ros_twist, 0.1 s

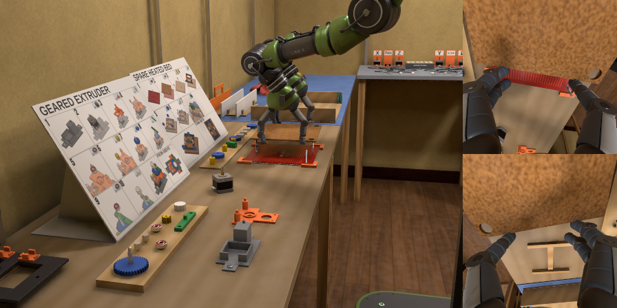R 462 -134 65, 1 -1 -100, 100 -8 1, 83, tips 0 -49 146, 12 55 147, -12 48 148. L 458 78 62, 1 0 -100, -99 -11 -1, 94, tips 0 56 146, 12 -55 147, -12 -55 146. Base. Camera 204 1512 444, 26 -92 -28, -96 -27 -2

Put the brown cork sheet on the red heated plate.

right_twist: {linear: {x: 0.002, y: -0.009, z: -0.003}, angular: {x: 0.00, y: 0.00, z: 0.00}}
right_gripper: {position: 0.083}
right_thumb: {thumb_x: 0.000, thumb_y: -0.016, thumb_z: 0.006}
right_index: {index_x: 0.000, index_y: 0.017, index_z: 0.012}
right_middle: {middle_x: 0.000, middle_y: 0.016, middle_z: 0.005}
left_twist: {linear: {x: 0.002, y: -0.009, z: 0.000}, angular: {x: 0.02, y: 0.01, z: 0.00}}
left_gripper: {position: 0.095}
left_thumb: {thumb_x: 0.000, thumb_y: 0.000, thumb_z: 0.000}
left_index: {index_x: 0.000, index_y: 0.000, index_z: 0.000}
left_middle: {middle_x: 0.000, middle_y: 0.000, middle_z: 0.000}
cmd_vel: {linear: {x: 0.001, y: -0.006}, angular: {z: 0.00}}
